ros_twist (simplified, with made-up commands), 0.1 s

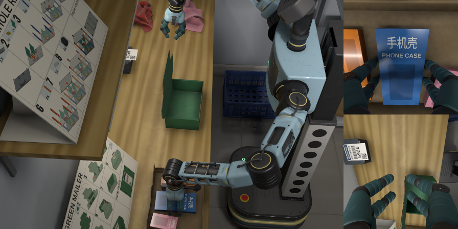R 527 -219 1070, 13 -1 -99, -99 4 -13, 22, tips 19 -20 131, 19 18 130, -19 19 130, -19 -18 130. L 463 447 819, -1 -1 -100, -1 100 -1, 84, tips 19 50 131, 19 -51 131, -19 -50 131, -19 50 131. Base. Camera 372 1148 2235, 8 -62 -78, -100 -9 -3

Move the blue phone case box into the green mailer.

right_twist: {linear: {x: 0.000, y: 0.000, z: 0.000}, angular: {x: 0.00, y: 0.00, z: 0.00}}
right_gripper: {position: 0.029}
right_thumb: {thumb_x: 0.000, thumb_y: 0.000, thumb_z: 0.000}
right_index: {index_x: 0.000, index_y: 0.000, index_z: 0.000}
right_middle: {middle_x: 0.000, middle_y: 0.000, middle_z: 0.000}
right_ring: {ring_x: 0.000, ring_y: 0.000, ring_z: 0.000}
left_twist: {linear: {x: 0.000, y: 0.000, z: 0.000}, angular: {x: 0.00, y: 0.00, z: 0.00}}
left_gripper: {position: 0.083}
left_thumb: {thumb_x: 0.000, thumb_y: -0.031, thumb_z: 0.000}
left_index: {index_x: 0.000, index_y: 0.028, index_z: 0.000}
left_middle: {middle_x: 0.000, middle_y: 0.022, middle_z: 0.002}
left_ring: {ring_x: 0.000, ring_y: -0.027, ring_z: 0.000}
cmd_vel: {linear: {x: 0.000, y: 0.000}, angular: {z: 0.00}}
